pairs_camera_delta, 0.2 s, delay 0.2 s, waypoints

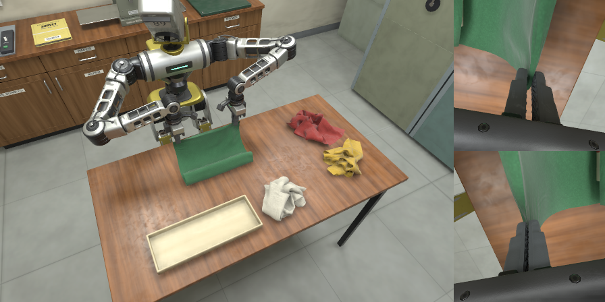R -217 -48 1259, 0 64 76, 42 70 -58, 2. L 37 -136 1335, -1 65 76, -42 -69 59, 8. Base. Camera 1845, 1 -65 -76

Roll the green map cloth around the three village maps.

R: position x=+2 y=-1 z=-9 rotation rx=-0.4 ry=-0.2 rz=+0.1 grip=-1 | L: position x=+2 y=-1 z=-9 rotation rx=+0.0 ry=+0.1 rz=+0.1 grip=-1 | base forward=+0 left=+0 turn_left=+0.0
